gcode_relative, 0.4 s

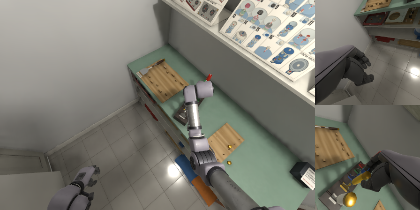R 600 -297 324, -1 0 -100, 86 -51 -1, 31, tips 15 24 124, 23 70 125, 5 70 125, -11 40 65, -27 38 59. L 195 337 214, -21 -1 -98, -98 4 21, 26, tips 15 -26 124, 22 -68 126, 5 -68 126, -11 -40 66, -27 -38 59. Base. Camera 221 -7 993, 44 -5 -90, -11 -99 0

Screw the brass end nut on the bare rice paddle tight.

T1 G91 G1 X-1.6 Y0.2 Z-0.3 A0.2 B0.0 C50.0 S31.1
T2 G91 G1 X0.0 Y0.0 Z0.0 A0.0 B0.0 C0.0 S26.7
